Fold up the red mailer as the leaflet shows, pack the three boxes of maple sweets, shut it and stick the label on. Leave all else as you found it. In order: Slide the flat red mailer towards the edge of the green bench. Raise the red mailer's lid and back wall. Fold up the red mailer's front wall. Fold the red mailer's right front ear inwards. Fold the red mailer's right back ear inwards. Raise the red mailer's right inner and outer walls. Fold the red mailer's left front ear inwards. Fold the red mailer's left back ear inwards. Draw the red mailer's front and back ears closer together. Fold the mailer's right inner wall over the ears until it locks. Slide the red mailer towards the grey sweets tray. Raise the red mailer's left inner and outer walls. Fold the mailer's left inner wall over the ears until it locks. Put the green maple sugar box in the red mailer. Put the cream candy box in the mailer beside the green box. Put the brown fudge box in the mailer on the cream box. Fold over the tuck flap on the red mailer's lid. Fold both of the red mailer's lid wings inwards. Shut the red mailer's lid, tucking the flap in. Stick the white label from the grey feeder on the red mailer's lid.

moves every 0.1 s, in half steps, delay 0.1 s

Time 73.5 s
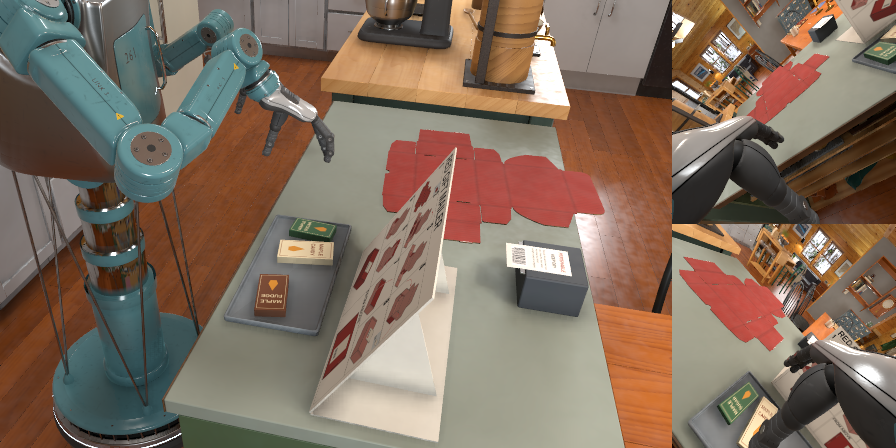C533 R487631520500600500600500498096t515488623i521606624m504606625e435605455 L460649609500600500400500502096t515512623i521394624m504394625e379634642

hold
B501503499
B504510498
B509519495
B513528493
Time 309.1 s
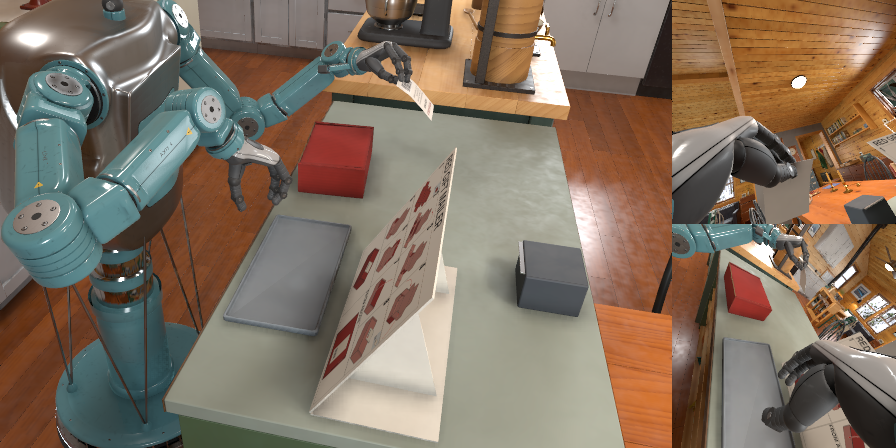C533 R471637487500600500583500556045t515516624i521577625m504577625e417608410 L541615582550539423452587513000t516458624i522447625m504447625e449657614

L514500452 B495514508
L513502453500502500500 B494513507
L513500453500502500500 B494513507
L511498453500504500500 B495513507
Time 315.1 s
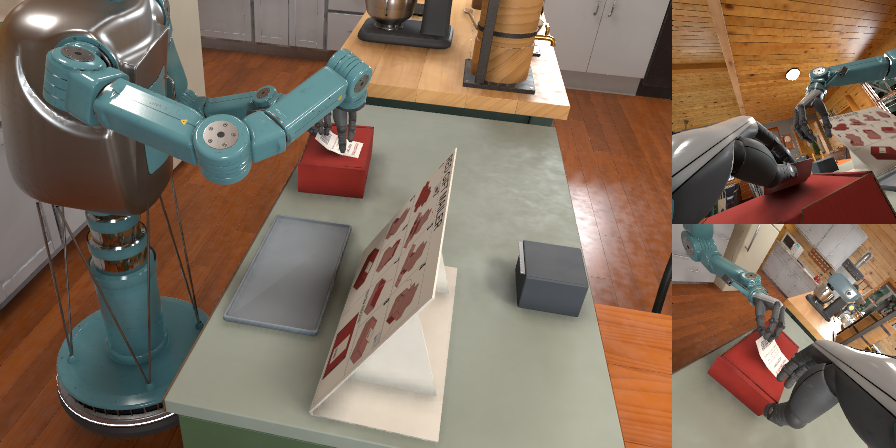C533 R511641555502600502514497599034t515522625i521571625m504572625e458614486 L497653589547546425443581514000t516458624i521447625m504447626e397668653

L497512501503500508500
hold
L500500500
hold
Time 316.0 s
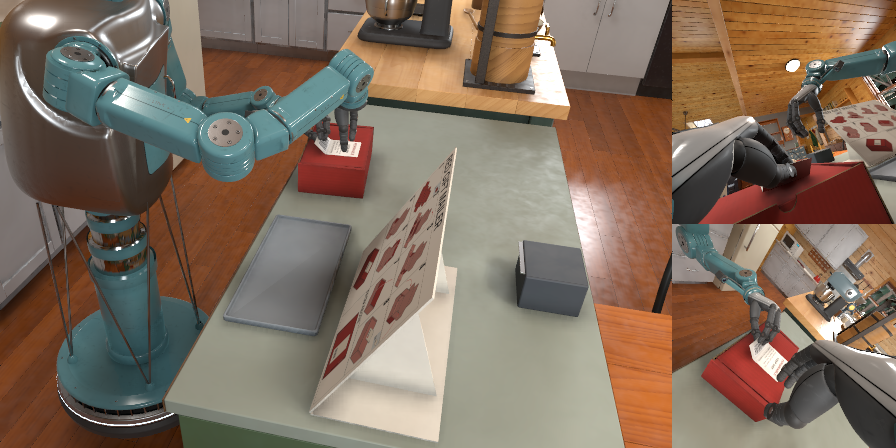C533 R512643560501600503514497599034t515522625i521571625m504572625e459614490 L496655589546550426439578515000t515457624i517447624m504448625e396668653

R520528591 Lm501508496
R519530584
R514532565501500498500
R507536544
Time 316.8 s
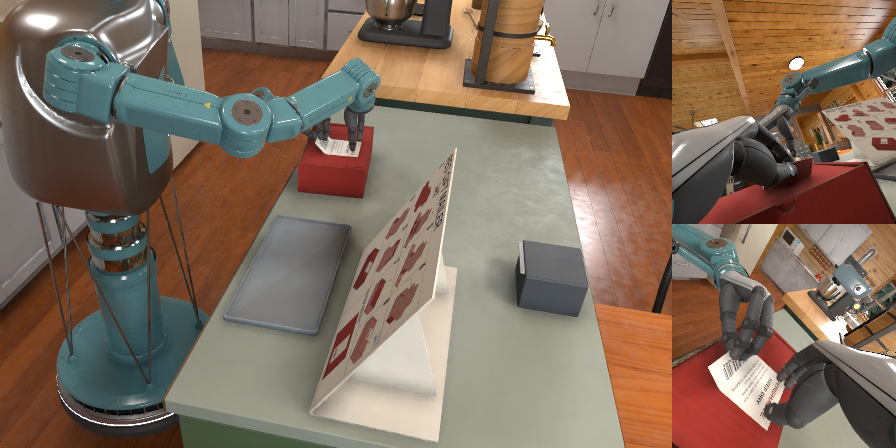C533 R517656585502600502514497599034t515522625i521571625m504572625e462616515 L496655589548550428438578513000t517457624i521447624m505448625e395669651

R500512500
hold
hold
hold
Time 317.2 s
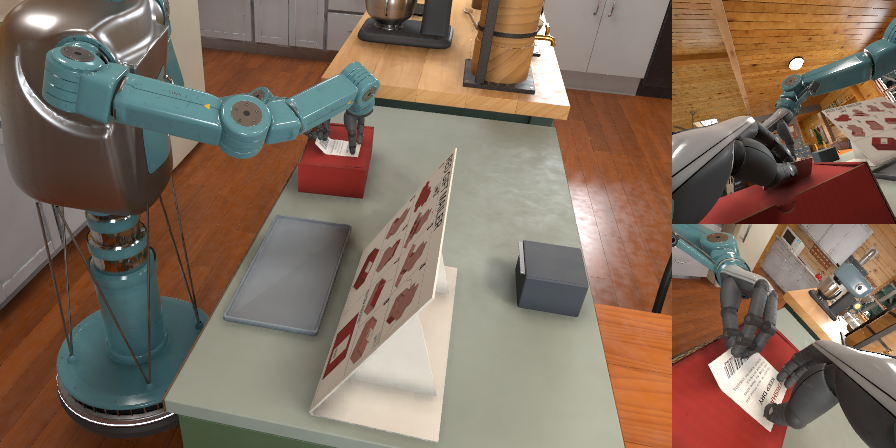C533 R517657586502600502513497599035t515522624i521571625m504572625e462617515 L496655589548550428438578513000t517457624i521447624m505448625e395669651

L503496499498500499500t500487495i499510496m500504498
L503492499499500497500t501500500i500501500m500501500
L505490498t500501500i500499500m500499500
L505490498499500497500t500501500i500498500m500498500
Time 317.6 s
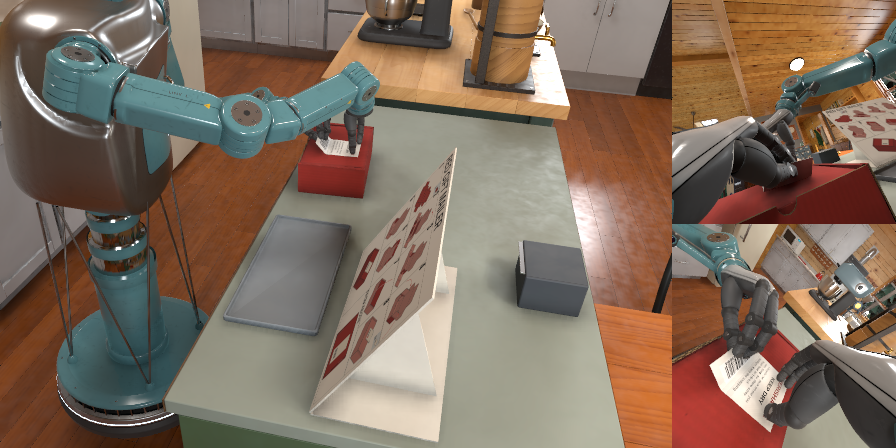C533 R517657586502600502513498599035t515522624i521571625m504572625e462617515 L497655589549549428439578512000t516458624i521447625m505448625e395669651

L503492499499500497500t501501500i500498500m500497500
L503492499500500496500t501501499i500497500m500496500
L504490500500500496500t501508499i500491500m500491500
Rt500501499 L504490500t501515498i500486500m500486500
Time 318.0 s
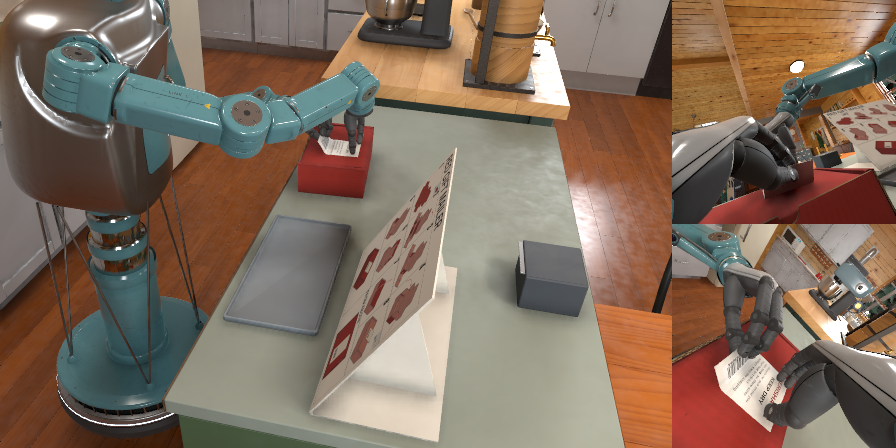C533 R517657586502600502513498599035t515522624i521571625m504572625e462617515 L498653588550548428441580512003t515463625i521444625m505445625e396669651

L504490502499500497500t502521498i500482500m500483500
Rt500501500 L504492502499500497500t501525497i500481500m499482500
L504492502499500497500t501522497m499487500
Rt500506500i500497500m500499500 L502492501500500496500t501515498i500494500
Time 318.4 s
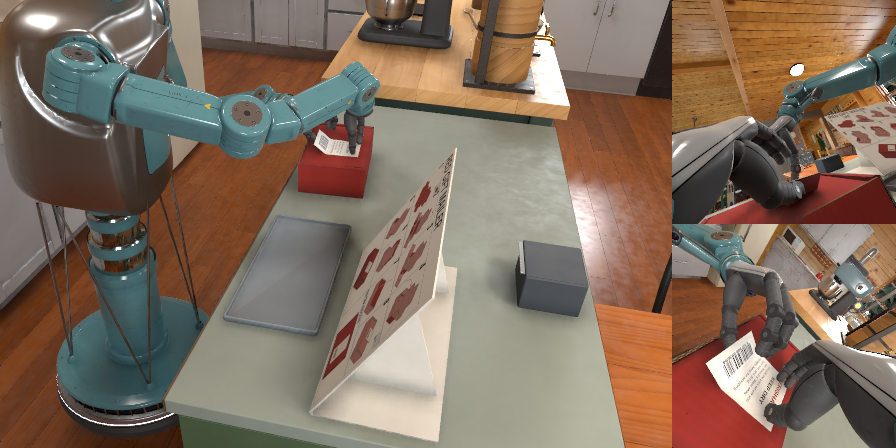C533 R517658586502600502513498599035t515522624i521571625m504572625e462617515 L499651588551546427442581511044t515485623i521425625m505427625e397669652

Rt500511498i500493499m500497499 L502492501t503507499
Rt500513497i500492498m500496499 L501492503499500497500t503501500
Rt500509498i500496499 L502492501t503497500
Rt500501500i499500500m500499500 L502492501499500497500t502494500
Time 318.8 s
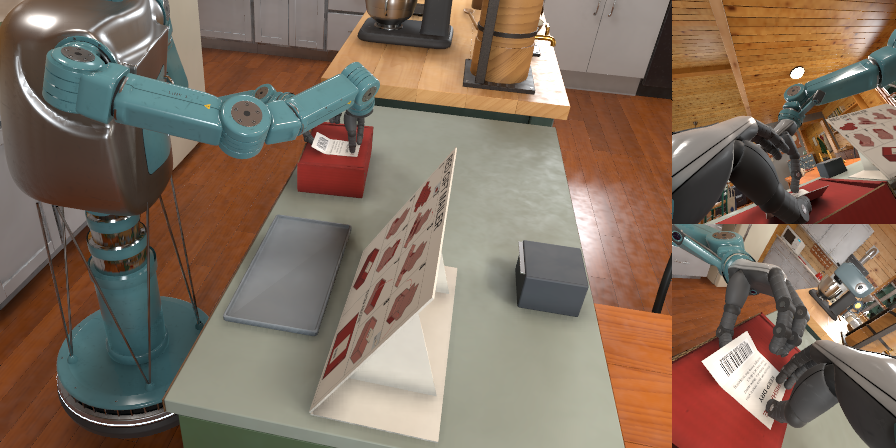C533 R517658586502600502513498599023t516530623i521566624m504569624e462617515 L499649588552544427445583511064t515498622i521419625m504419625e398669652

R499506497t499495502i500503501m500501501 L502490501t502493500
Rt499494502i500504501m500502501 L500490500501500498500t503493501
Rt499493502i500504501 L497478501t503493501
Rt499492502i500503501 L493468501t503494501
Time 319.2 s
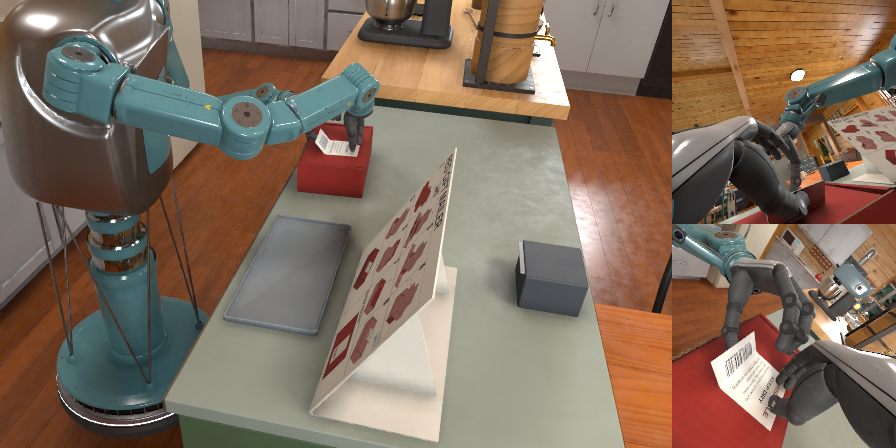C533 R517658586502600503513497599020t516533622i521566624m504569624e462617515 L500647588553543427446584511058t515493622i521419625m504419625e399668652

Ri500503501 L484460506499500502500t503493500
L475462513498500504500t504492500
Rt499493501m500501500 L465466520499500506500t502495500
L465474520501500507500t499500501
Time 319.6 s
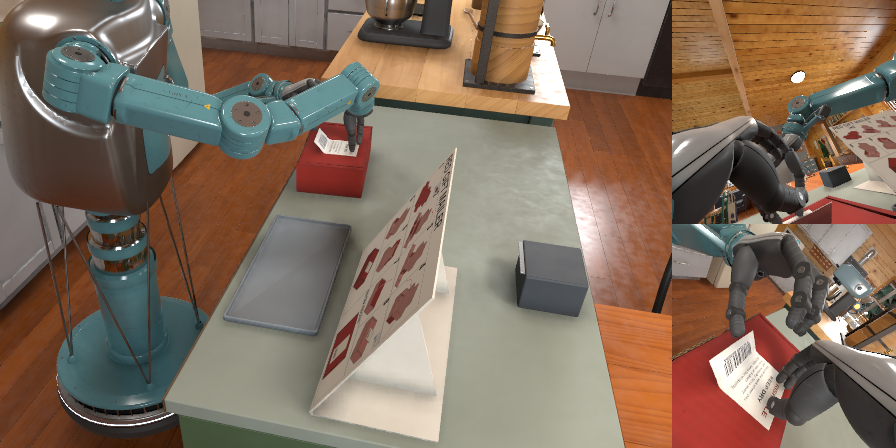C533 R517658586502600503513497599024t516530623i521569625m504570625e462617515 L497640589553543427446584511053t516487623i521419625m504419625e398669651

L477484514
Rt499494501i500501500
hold
hold
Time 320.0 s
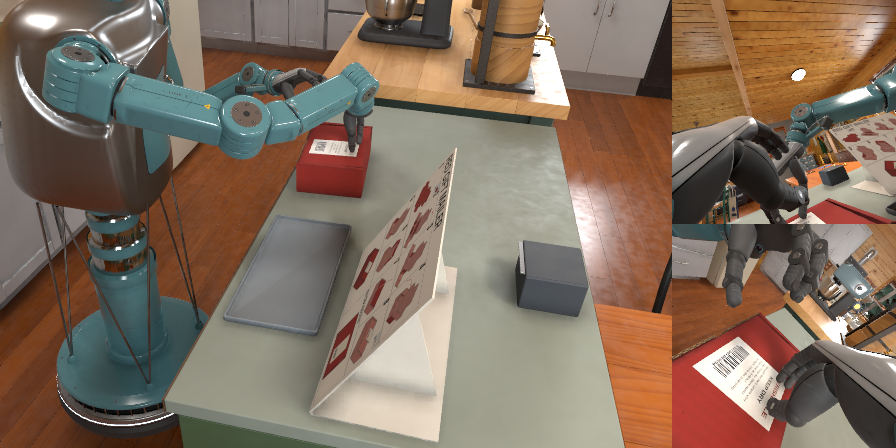C533 R517658586502600503513497599026t516529623i521570625m504571625e462617515 L492637592552545427444582511053t516487624i521419625m504419625e395669651

hold
hold
L503500499
hold
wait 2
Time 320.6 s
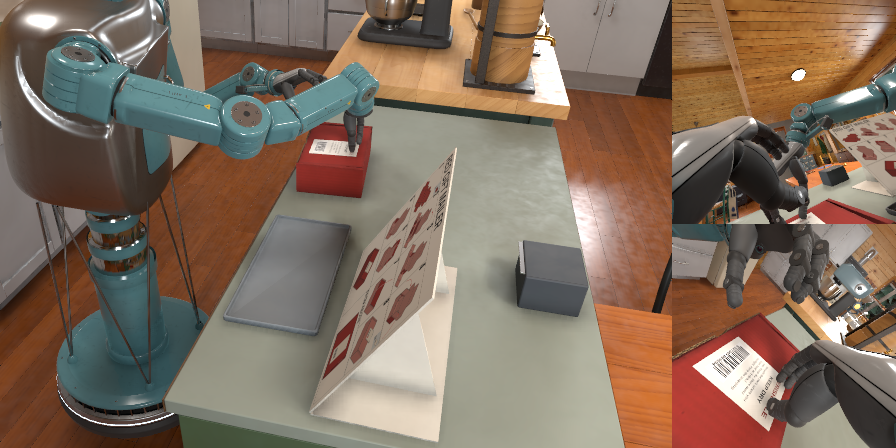C533 R517658586502600503513497599026t516529623i521570625m504571625e462617515 L492637592551545427444582511053t516487624i521419625m504419625e395669651

L501498529
L504494562e495486552
L509492591500500504500e499476569
R502504496 L517492603502500510500e505470574
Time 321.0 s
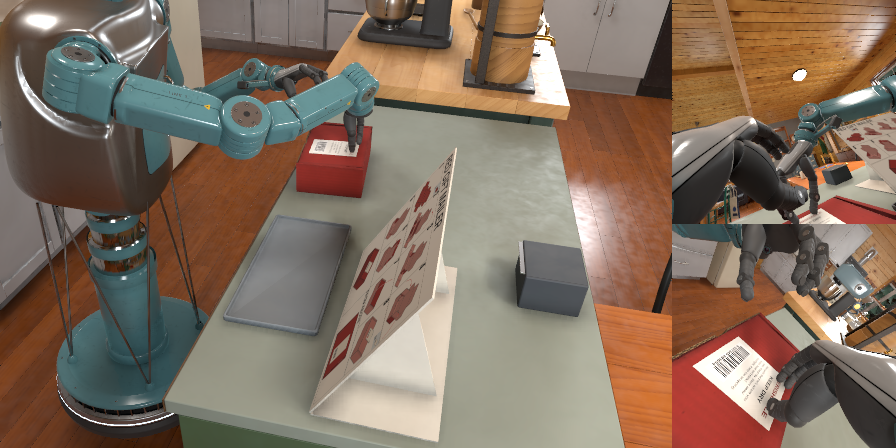C533 R517658586502600503513497599027t516528623i521570625m504571625e462617515 L492636601551545427443582511053t516487624i521419625m504419625e395668656

R497490497 L524492606503500514500
R490476498 L530492604503500519500
R468474504t500497501i500501500e502498470 L528492592503500519500
R447488506m500501500e497508462 L522492575503500514500
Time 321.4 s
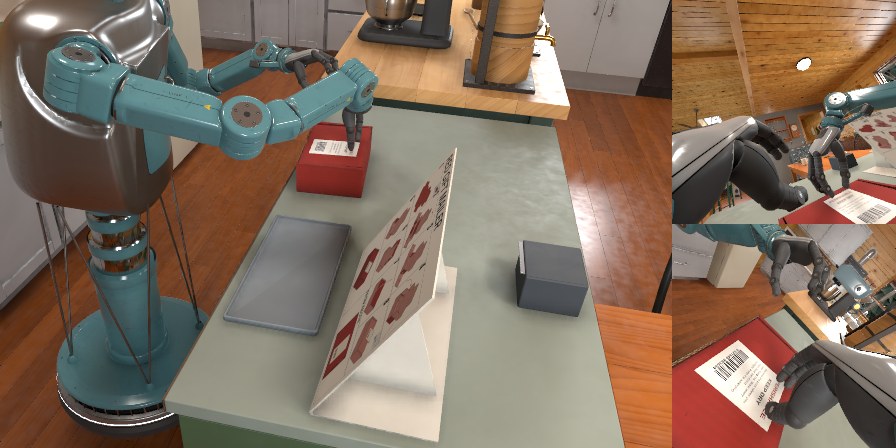C533 R516655586502600503514497599031t515524624i521570625m504571625e462616514 L498634623546552428435575513053t516487624i521419625m504419625e397661671

R450506505 L512496542
R466516503 L504500515501498503500
R484522502
R495524502
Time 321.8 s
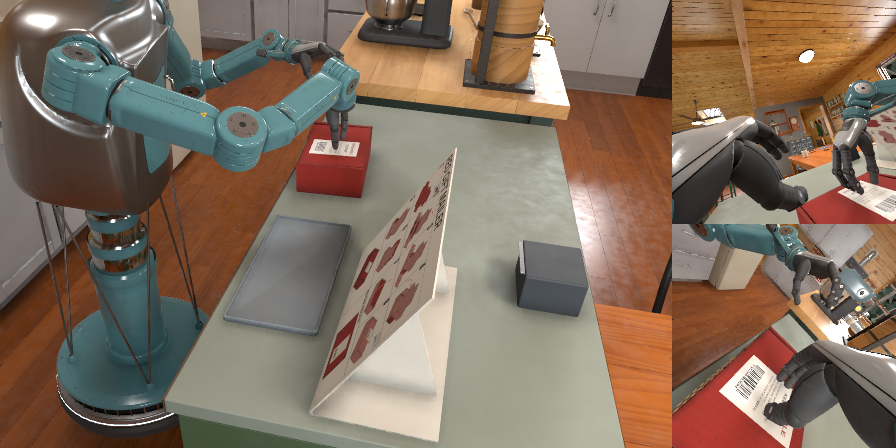C533 R507656587502600503514497599034t515523625i521571625m504572625e461619508 L500634631543555429431571513053t516487624i521419625m504419625e400656677

R500516500
R500506500
R498490499
R493476501
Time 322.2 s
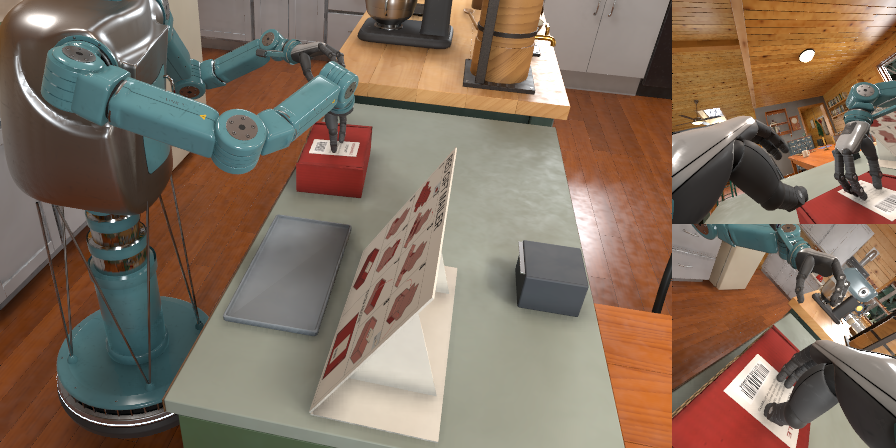C533 R506658587502600502514497599034t515523624i521571625m504572625e461620508 L500634630543555429431571513053t516487624i521419625m504419625e400656677

R472474503
R452488506
R456506505
R472516503
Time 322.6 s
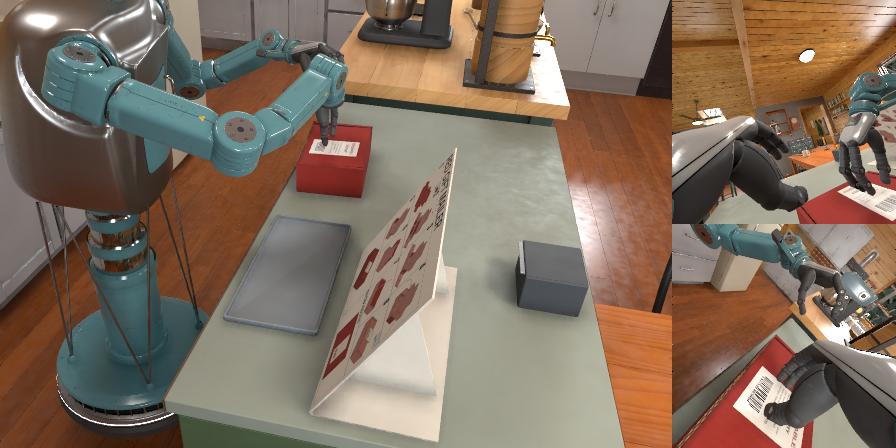C533 R500654588502600503514497599034t515523625i521571625m504572625e460620505 L500634630543555429431571513053t516487624i521419625m504419625e400656677

R487522501
R496522500
R500516500
hold
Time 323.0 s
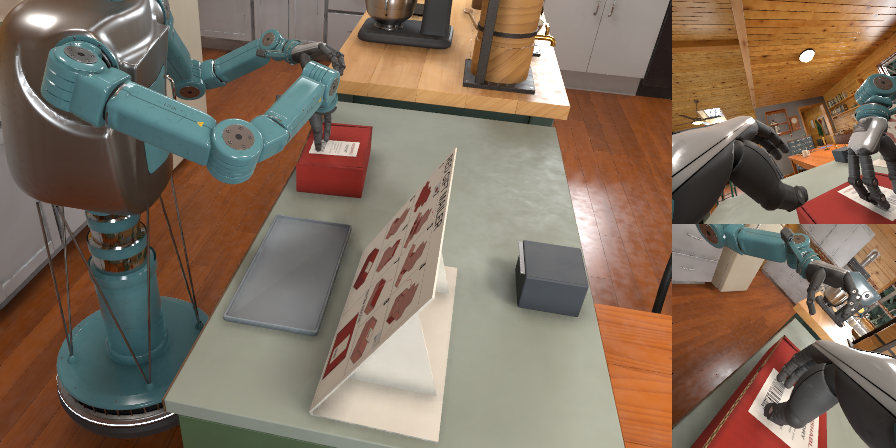C533 R497658589502600503514497599034t515522625i521571625m504572625e459623503 L500634630543555429431571513053t516487624i521419625m504419625e400656677

R500506500
hold
Rt499500500
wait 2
R500478500t500493500i500506500m500505500 Lt499505500i500494500m500494500
R498452495t500486499i500511500m500511500 Lt499511500i500489500m500489500
R492438473t500483500i500516500m500515501 Lt500516500i500484500m500484500
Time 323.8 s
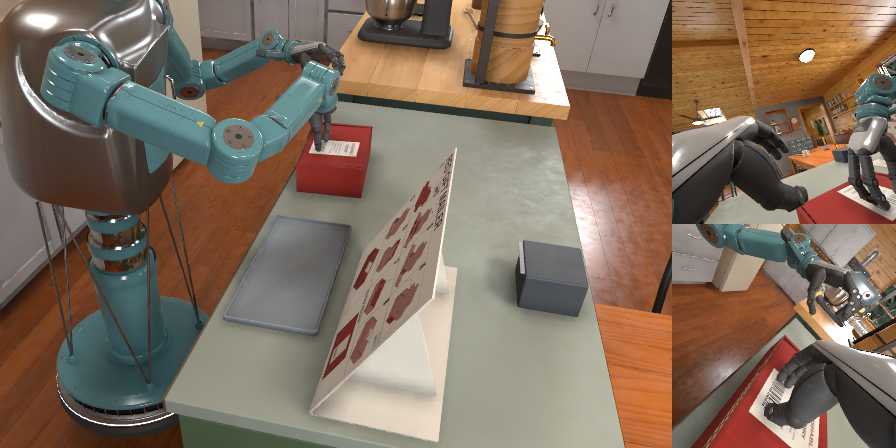C533 R497657589502600502514498599036t515521624i521572625m504573625e459623503 L500634630543555429431571513055t515488624i521418625m504418625e400656677

R481442446t500483500i500517500m500517500e499474445 Lt500518500i500486501m500483500
R473448421t500483500i500518500m500518500 Lt500515499i500486499m500485500
R468454406t500483499i500516499m500518500
R465458398t500487499i500512499m500514500
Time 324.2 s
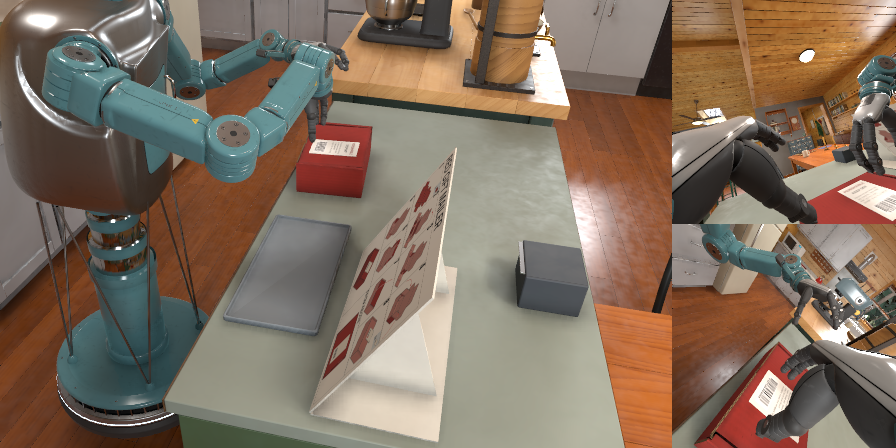C533 R494644579502600503514497599077t515501625i521593626m504593625e459618493 L500634630543555429431571513096t515509624i521398626m504398625e400656677

R465458398i500507499
R469462411
R475470426
R486484457 L500500500
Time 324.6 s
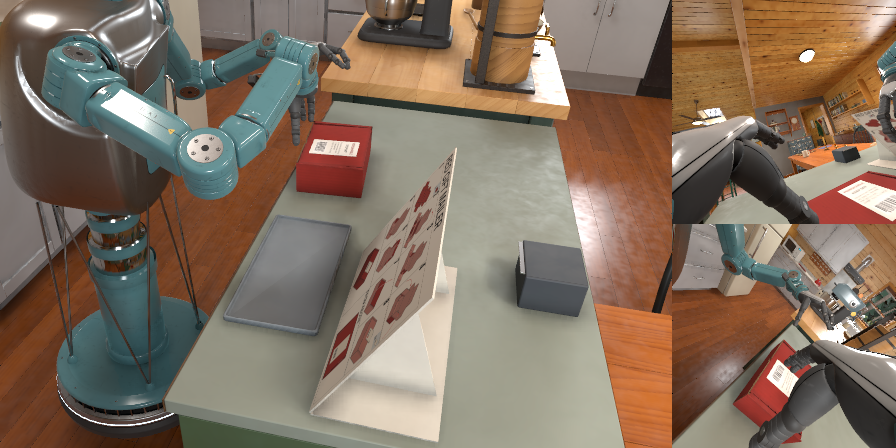C533 R486636558503600503514497599096t515488623i521606624m504606626e452615475 L500634630543555429431571513096t515512623i521397625m504394625e400656677

R494494484
hold
hold
hold
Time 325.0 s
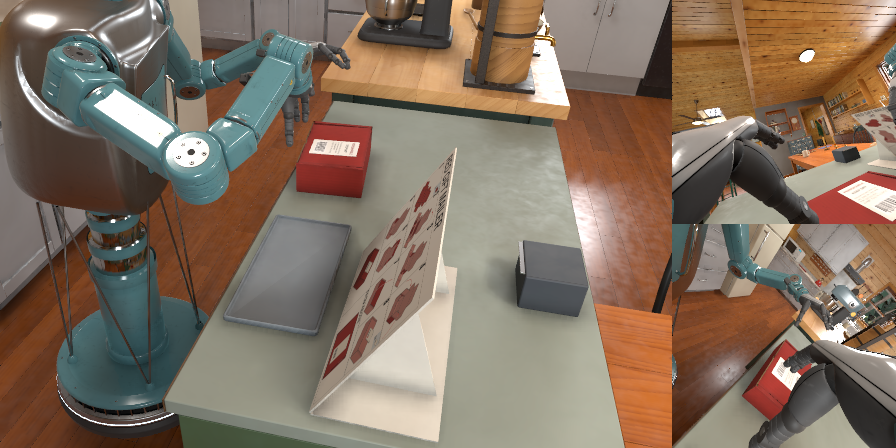C533 R484633553502600503513497599096t515488623i521604625m504606625e450615471 L500634630543555429431571513096t515512623i521397625m504394625e400656677

hold
hold
L500502500
hold
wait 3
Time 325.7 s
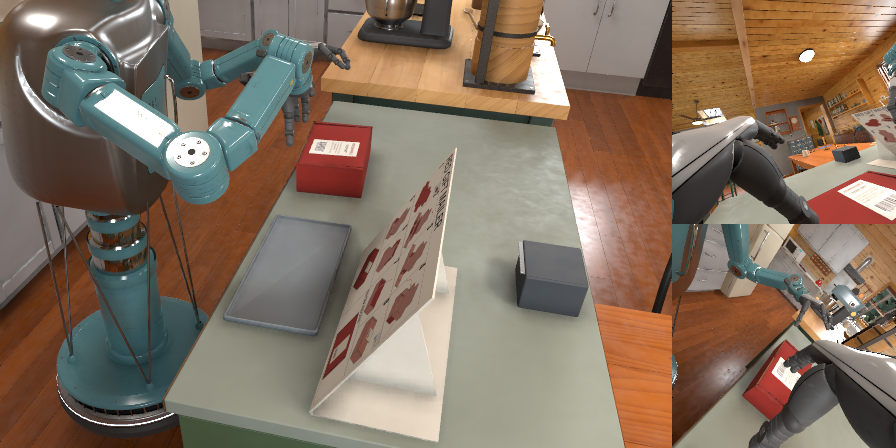C533 R484633553502600503514497599096t515488623i521604625m504606625e450614471 L500634630543555429431571513096t515512623i521397625m504394625e400656677

hold
hold
hold
hold
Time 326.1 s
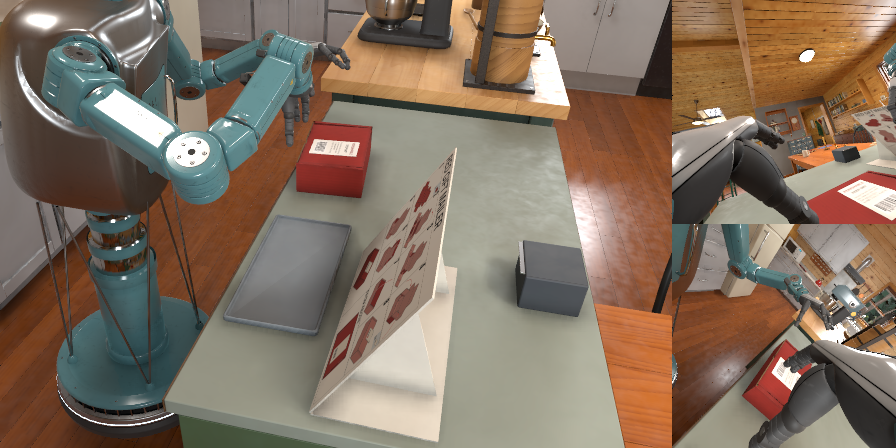C533 R484633553502600503513497599096t515488623i521604625m504606625e450614471 L500634630543555429431571513096t515512623i521397625m504394625e400656677

hold
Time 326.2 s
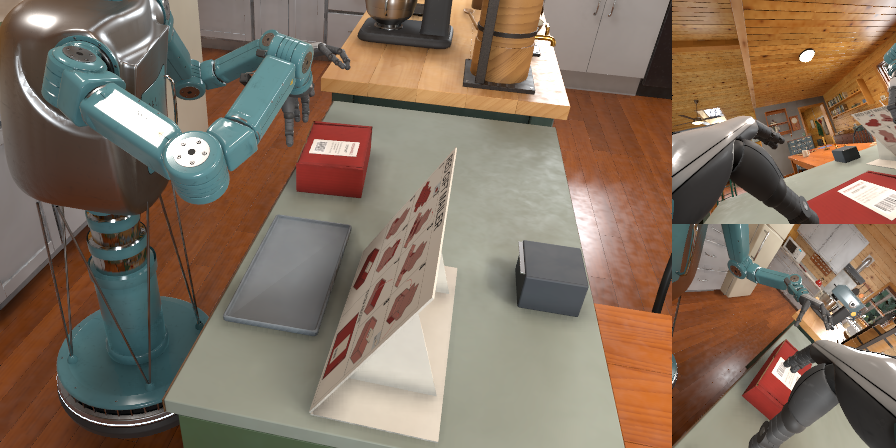C533 R484633553502600503513497599096t515488623i521604625m504606625e450614471 L500634630543555429431571513096t515512623i521397625m504394625e400656677

hold
hold
hold
hold
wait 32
done
